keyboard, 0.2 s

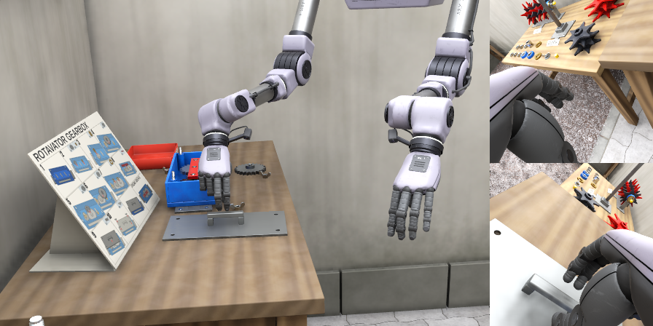R -78 487 1287, 0 100 -2, -1 -2 -100, 37, tips 15 21 124, 23 73 125, 5 73 125, -11 40 66, -27 38 59. L 300 452 1035, 0 100 0, 55 0 83, 96, tips 15 12 123, 26 -105 124, 5 -106 125, -16 -106 122, -40 -102 103. Base. Camera 1369, -2 29 96, 100 5 0

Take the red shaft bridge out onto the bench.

R> a12 r24 w33 e12
